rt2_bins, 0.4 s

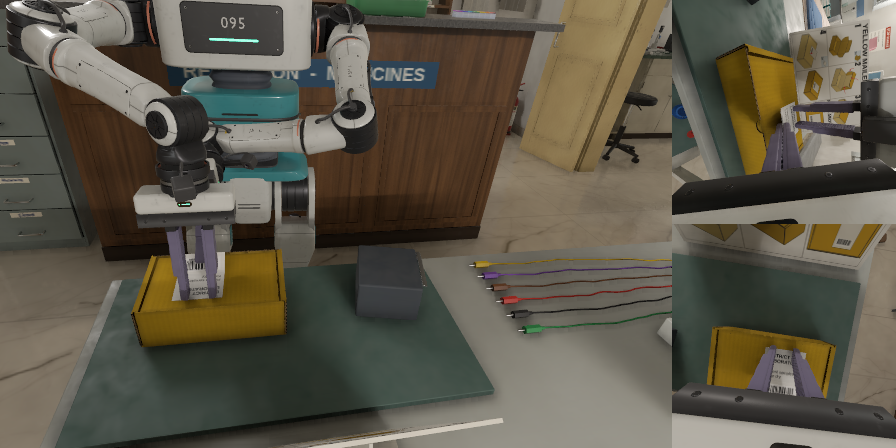R 580 -34 899, 14 1 -99, 7 -100 0, 30. L 498 -41 901, 87 5 -50, 50 3 87, 0. Base. Camera 1079 102 1329, -84 12 -53, 11 99 5

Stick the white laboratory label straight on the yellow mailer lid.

0 128 128 128 128 128 128 196 128 128 129 128 128 128 236 128 128 128
